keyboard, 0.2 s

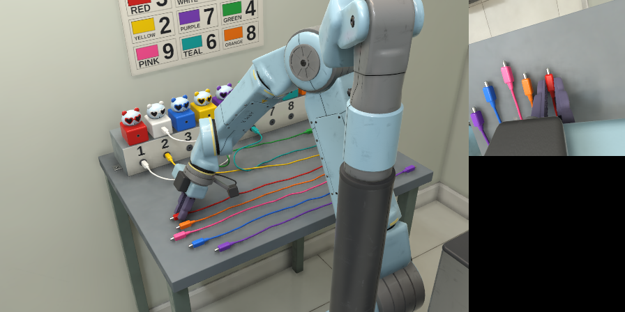R -152 651 825, -45 86 -23, -46 0 89, 11. Base. Camera 666, -3 52 85, 100 5 0

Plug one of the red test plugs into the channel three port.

> r11 w1 e1 x11
